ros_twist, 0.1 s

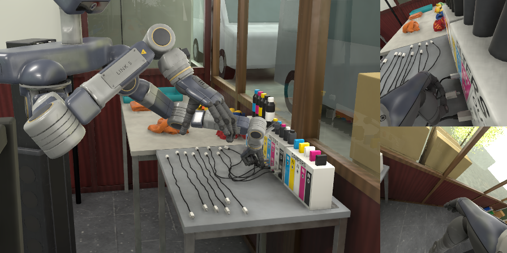R 520 -211 395, 0 0 -100, 100 0 0, 96, tips 15 -12 123, 21 106 124, 4 106 125, -13 107 122, -28 104 102. L 529 548 24, 33 12 -94, 69 -71 15, 0, tips 15 -37 107, 19 -51 108, 7 -46 62, -10 -43 56, -22 -42 51. Base. Camera 796 -1157 692, -31 91 -28, 95 32 0

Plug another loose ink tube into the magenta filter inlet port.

right_twist: {linear: {x: 0.003, y: -0.001, z: -0.001}, angular: {x: 0.00, y: 0.00, z: 0.00}}
right_gripper: {position: 0.096}
right_thumb: {thumb_x: 0.000, thumb_y: 0.000, thumb_z: 0.000}
right_index: {index_x: 0.000, index_y: 0.000, index_z: 0.000}
right_middle: {middle_x: 0.000, middle_y: 0.000, middle_z: 0.000}
right_ring: {ring_x: 0.000, ring_y: 0.000, ring_z: 0.000}
right_little: {little_x: 0.000, little_y: 0.000, little_z: 0.000}
left_twist: {linear: {x: 0.026, y: 0.016, z: -0.004}, angular: {x: -0.05, y: 0.02, z: 0.04}}
left_gripper: {position: 0.000}
left_thumb: {thumb_x: 0.000, thumb_y: 0.000, thumb_z: 0.000}
left_index: {index_x: 0.000, index_y: 0.000, index_z: 0.000}
left_middle: {middle_x: 0.000, middle_y: 0.000, middle_z: 0.000}
left_ring: {ring_x: 0.000, ring_y: 0.000, ring_z: 0.000}
left_little: {little_x: 0.000, little_y: 0.000, little_z: 0.000}
cmd_vel: {linear: {x: 0.000, y: 0.000}, angular: {z: 0.00}}
